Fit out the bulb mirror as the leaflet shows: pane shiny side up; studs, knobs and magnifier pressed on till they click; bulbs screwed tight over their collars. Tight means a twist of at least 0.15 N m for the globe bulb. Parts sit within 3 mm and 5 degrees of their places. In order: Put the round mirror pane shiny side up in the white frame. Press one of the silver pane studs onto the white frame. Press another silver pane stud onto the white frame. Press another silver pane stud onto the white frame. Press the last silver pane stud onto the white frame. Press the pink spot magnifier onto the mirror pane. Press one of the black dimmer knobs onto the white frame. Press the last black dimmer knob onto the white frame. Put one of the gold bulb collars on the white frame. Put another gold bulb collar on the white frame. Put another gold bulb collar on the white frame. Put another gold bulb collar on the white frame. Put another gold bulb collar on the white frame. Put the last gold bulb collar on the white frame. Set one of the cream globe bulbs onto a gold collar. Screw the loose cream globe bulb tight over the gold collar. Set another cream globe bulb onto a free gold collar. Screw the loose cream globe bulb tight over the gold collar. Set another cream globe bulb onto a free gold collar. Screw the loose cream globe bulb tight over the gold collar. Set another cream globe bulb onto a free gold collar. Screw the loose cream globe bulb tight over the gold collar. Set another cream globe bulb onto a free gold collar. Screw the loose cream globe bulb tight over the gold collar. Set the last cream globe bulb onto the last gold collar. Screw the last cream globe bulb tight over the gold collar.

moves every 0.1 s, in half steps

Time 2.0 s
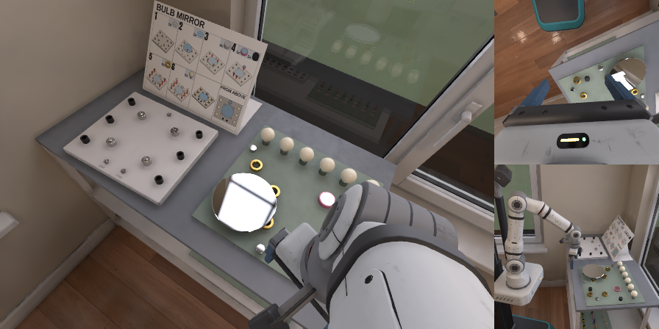C556 R526602263500600500436500577110e487493195

R500500500500500500460
R495506504496496498460
R487514513489490496460
R479522522482484494466
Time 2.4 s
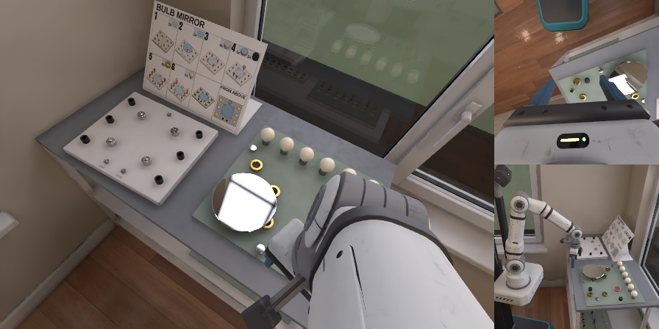C556 R524604265502600494433505574084e488493197

R474530526477478490500
R471534528477476487500
R471534531478476485500
R471532531478476482500
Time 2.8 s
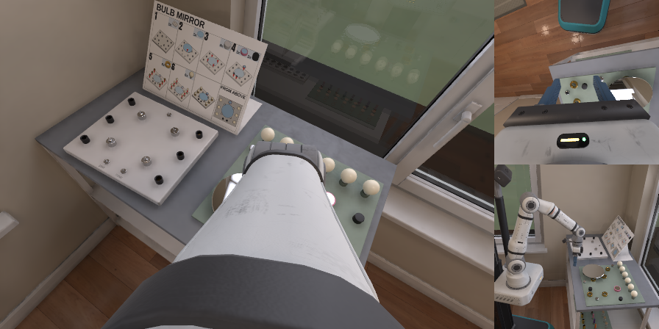C556 R518611271514597478423524558064e489496211

R472534532478474482500
R471534534479474481500
R471534534481476479500
R472532535484476477500
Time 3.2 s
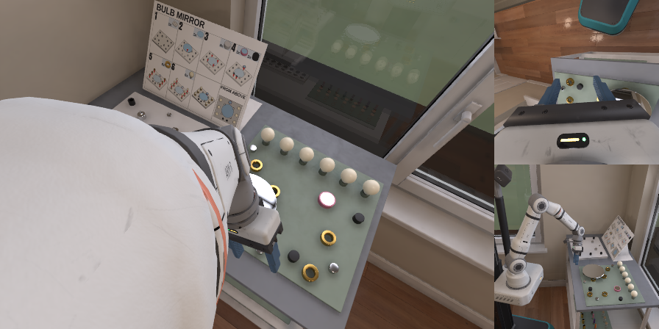C556 R512619278533589469419544538064e485502226

R473532534486476476500
R473532537487476474500
R472532538487474474500
R472532538489474473500
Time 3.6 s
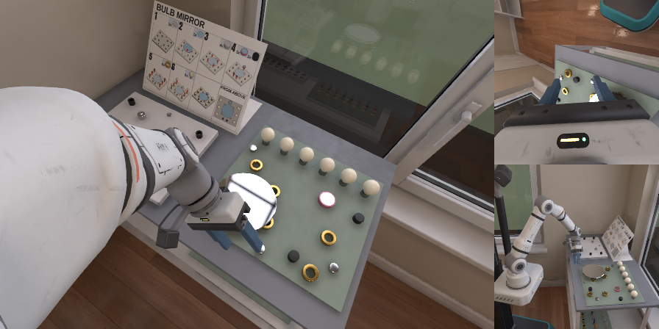C556 R506626286555577468423562518064e478510240

R472532538493476472500
R471532541496476473500
R470532542496474473500
R470532542498474471500
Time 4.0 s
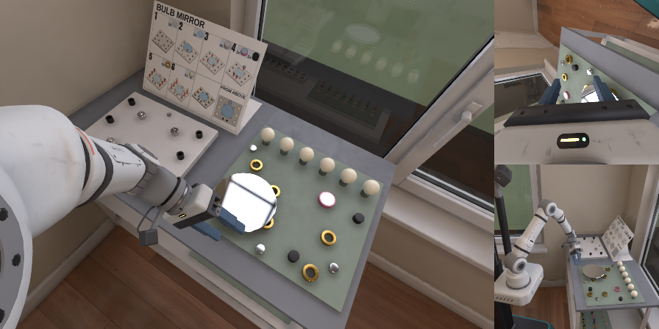C556 R501632293572565476434575504064e468519251

R468532543500474472500
R467532545502474473500
R465532546504472473500
R465534546506472472500
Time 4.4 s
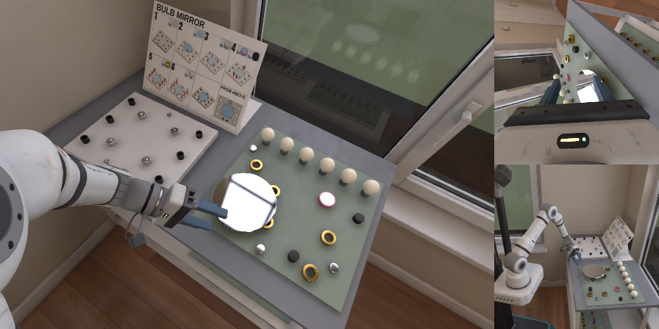C556 R493640304589546495454588492064e457531259

R465534546507472474500
R465534549510474477500
R463532547511474478500
R467530542511476481500
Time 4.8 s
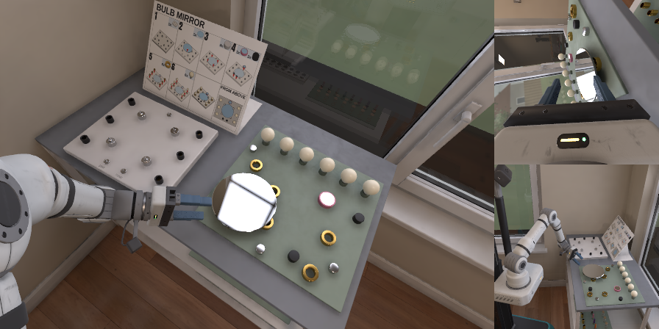C556 R485647314594530515471595491064e447544264

R472526535510478484500
R478518527508482488500
R484512518507488492500
R490506510505494496500
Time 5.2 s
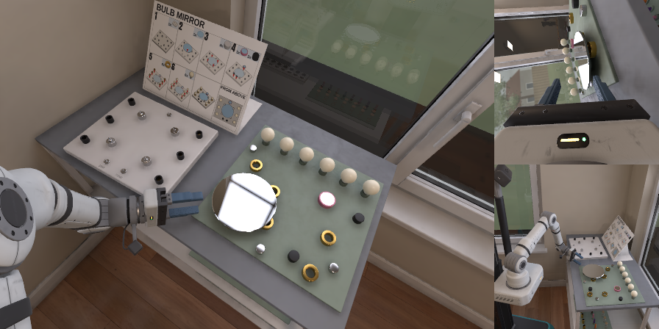C556 R481651319594521527480598494064e442553267

R497504505
R501502502500498500500
hold
hold
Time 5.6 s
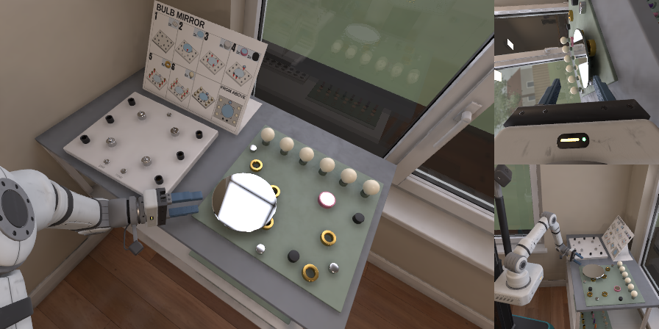C556 R481651320594521528480598494064e442553267

hold
R521506501
R545512502
R556516506
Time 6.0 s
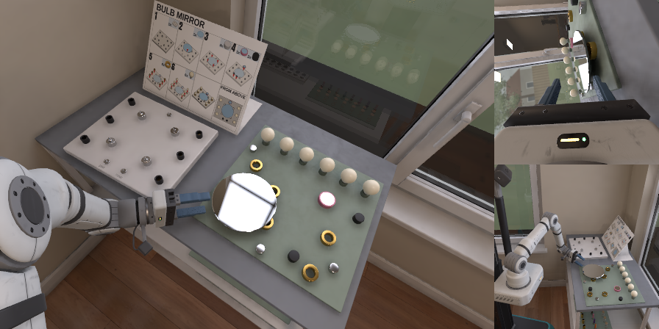C556 R485652320594521528480598494064e445554268

R553516512
R544512513
R538508513
R529506508
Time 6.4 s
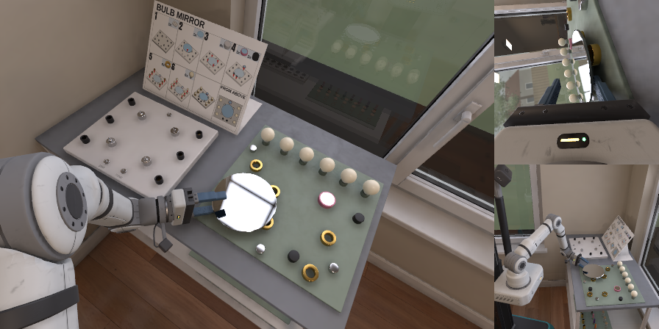C556 R496655323594521528480598494064e451556271

R519504505
hold
R503500500
R500500500500500500460
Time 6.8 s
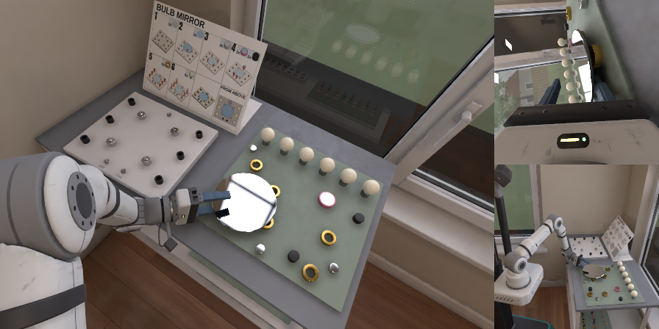C556 R498656323594521528480598494064e453556272

R500500500500500500460
R500500500500500500460
R500498500500500500460
R500498500500500500460
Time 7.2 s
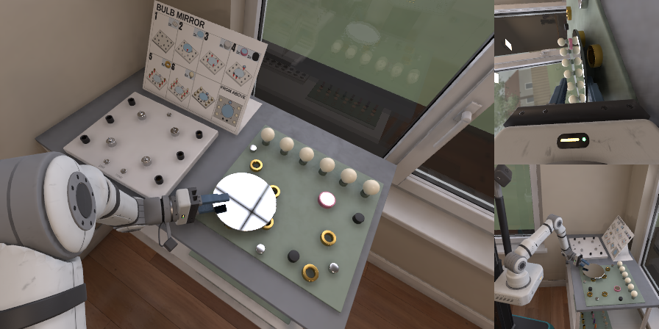C556 R498655323594521528480598494032e453556272

R500500500500500500463
hold
hold
hold
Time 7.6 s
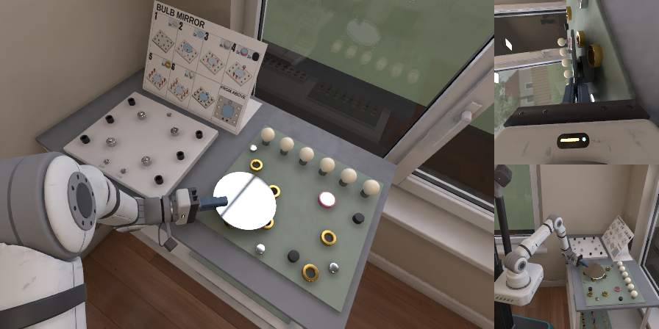C556 R498656323594521528480598494005e453556272

hold
R500496500500500500500
R500476500
R496452501500498500500
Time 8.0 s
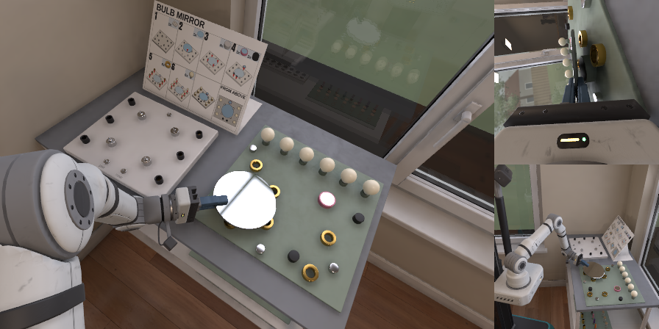C556 R498653323594522528479598494005e453555272

R477436513502488499500
R454438526500480497500
R434456540500476497500
R422476547500476497500
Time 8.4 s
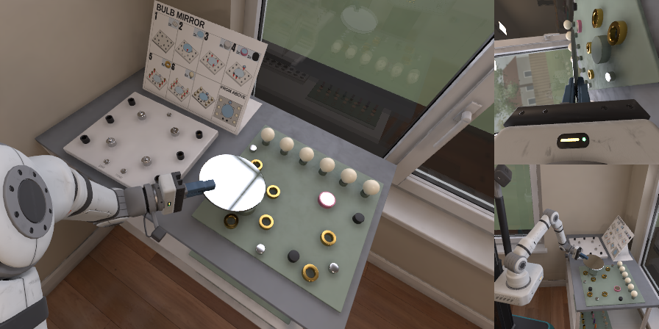C556 R487642330589521541481598491005e450546266

R415490550500474497500
R415496550502474499500
R415496550502474499500
R415498550502474499500
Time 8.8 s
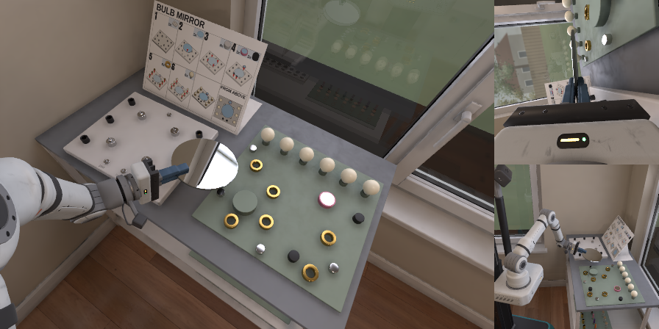C556 R469642341579521557483598487005e443547264

R413498549502474499500
R413498549502476499500
R413496549502476499500
R413498549502474499500
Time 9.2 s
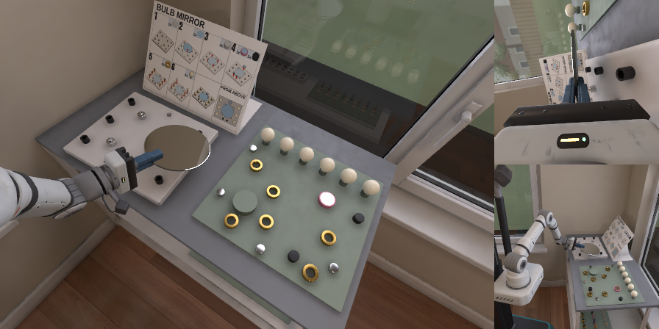C556 R453642350569521569485598485005e437551263

R415498547502474499500
R413498549502474499500
R417496546502476499500
R424496543502478499500
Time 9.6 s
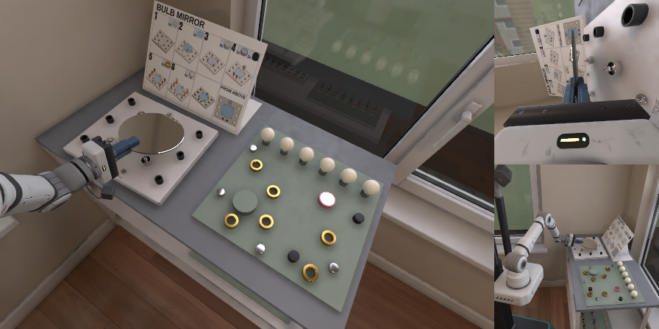C556 R432642361553521582488598482005e432556263

R439496533502482499500
R456498525502486499500
R476498514
R489498506
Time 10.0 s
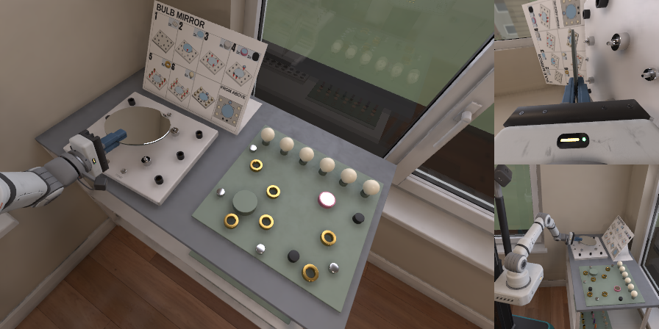C556 R424642366547521586490598481005e430559263

hold
hold
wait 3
R498506501503498500500
R496516501
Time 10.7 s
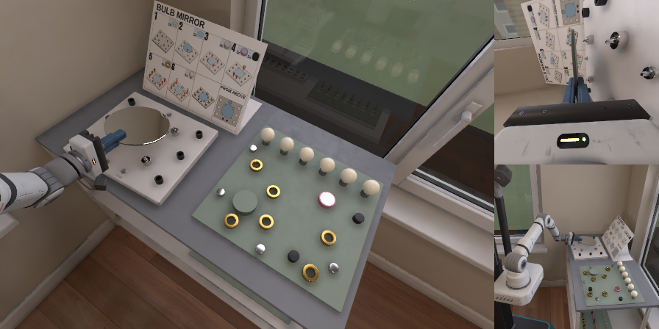C556 R424643366546521586490598482005e429559263

R496524501
R497524500
R500522500
R500522500
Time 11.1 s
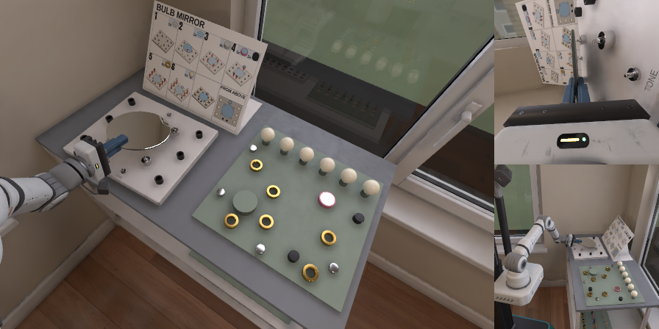C556 R423649366546521586490598482005e428564264

R500516500
R500512500
R500508500
R500506500502500499514
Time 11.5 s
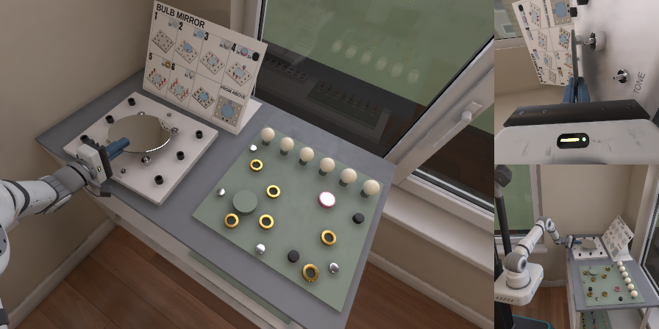C556 R423652366546521586490598482005e428567265

R500500500502500499511
hold
hold
hold
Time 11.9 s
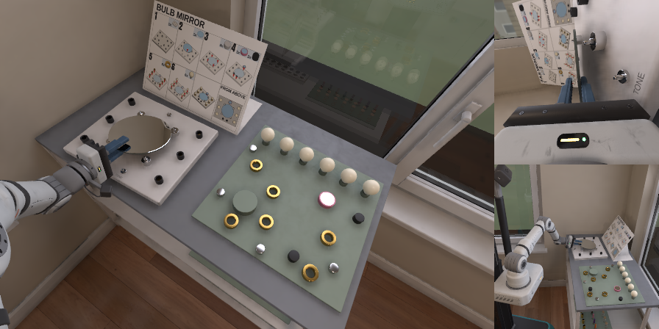C556 R423652366546521586490598482016e428567265

hold
R500500500500500500534
R502500506
R506498511
R508498514
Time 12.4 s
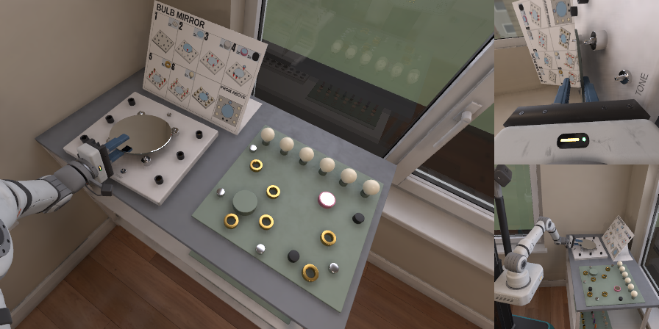C556 R424652367546520586490598482030e428568265

R507500512500500500540
R505500506
hold
hold
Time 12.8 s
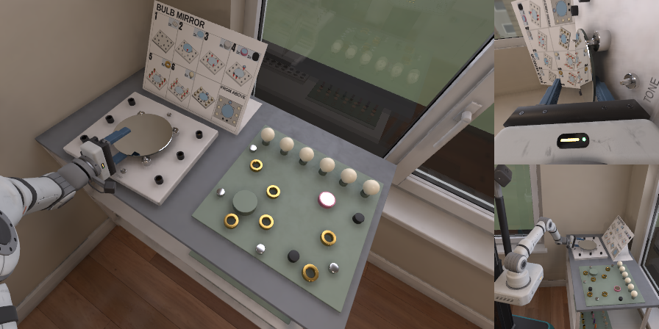C556 R425652369546520586490598482061e429568266

hold
hold
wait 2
R497500492
R492500486
